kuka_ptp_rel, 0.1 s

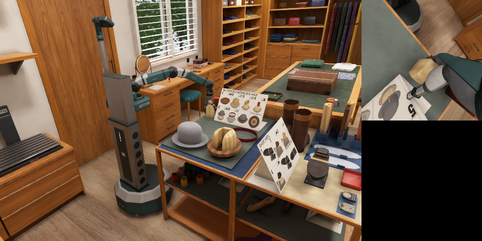R joints 37 71 49 60 -136, 576 -432 854, 9 -60 -80, -12 79 -60, 96, tips 18 2 126, 24 128 112, 4 136 116. Torso joints 674. Base. Camera -1115 -1558 1698, 67 61 -42, 65 -76 -6

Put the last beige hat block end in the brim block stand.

GRIP(90.6)
SET_thumb({thumb_x -0.3, thumb_y 3.3, thumb_z -0.3})
